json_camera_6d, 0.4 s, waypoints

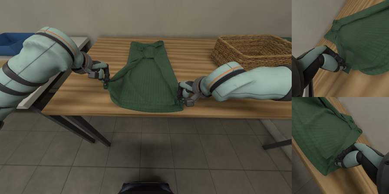R 147 6 418, 0 62 78, -24 -76 60, 0, tips 13 33 105, 18 42 105, 5 42 105. L -167 -66 416, 0 62 78, -28 75 -60, 0, tips 12 -30 105, 18 -41 105, 4 -42 106. Base. Head 0 30. Camera 361, 0 -62 -78
{"right": {"position": [0.147, 0.006, 0.418], "rotation": [-0.970, 0.190, -0.154, -0.244, -0.762, 0.600], "gripper": 0.000, "thumb": [0.013, 0.033, 0.105], "index": [0.018, 0.042, 0.105], "middle": [0.005, 0.042, 0.105]}, "left": {"position": [-0.167, -0.066, 0.416], "rotation": [0.959, 0.223, -0.173, -0.282, 0.752, -0.596], "gripper": 0.000, "thumb": [0.012, -0.030, 0.105], "index": [0.018, -0.041, 0.105], "middle": [0.004, -0.042, 0.106]}, "base": [0.000, 0.000, 0.000], "head": [-0.001, 0.523]}

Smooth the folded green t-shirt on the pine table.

{"right": {"position": [0.142, 0.002, 0.410], "rotation": [-0.953, 0.234, -0.190, -0.302, -0.748, 0.591], "gripper": 0.000, "thumb": [0.018, 0.070, 0.083], "index": [0.015, 0.019, 0.092], "middle": [0.004, 0.031, 0.098]}, "left": {"position": [-0.135, -0.059, 0.395], "rotation": [0.947, 0.253, -0.199, -0.322, 0.742, -0.588], "gripper": 0.000, "thumb": [0.018, -0.069, 0.083], "index": [0.014, -0.018, 0.091], "middle": [0.004, -0.029, 0.097]}, "base": [0.000, 0.000, 0.000], "head": [-0.001, 0.525]}
